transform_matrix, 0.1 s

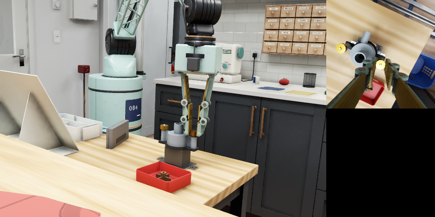R 803 -492 950, 0 -1 -100, 96 26 0, 23. Camera 1314 -1351 1196, -58 79 -19, 80 60 4
matrix: -0.264 0.965 0.000 0.803 0.965 0.264 -0.011 -0.492 -0.011 -0.003 -1.000 0.950; gripper: 0.023

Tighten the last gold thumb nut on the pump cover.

matrix: 0.098 0.995 0.004 0.803 0.995 -0.098 -0.011 -0.492 -0.011 0.006 -1.000 0.950; gripper: 0.000
